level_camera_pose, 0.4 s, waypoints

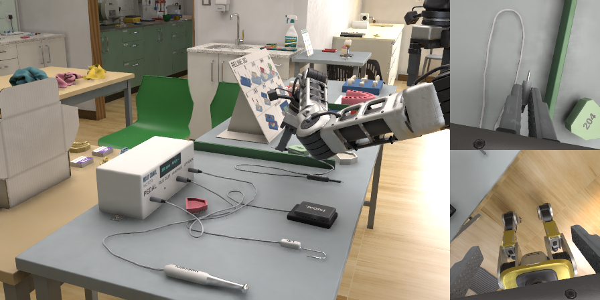R 472 194 1099, 0 100 0, 83 0 55, 110. L 168 423 1296, -32 92 22, 37 -10 92, 10. Camera 494, 0 32 95, 100 -1 0
R618548525500600500583500555110 L542606574468592522537490592010

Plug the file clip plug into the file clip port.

L515605543467593518537495593000
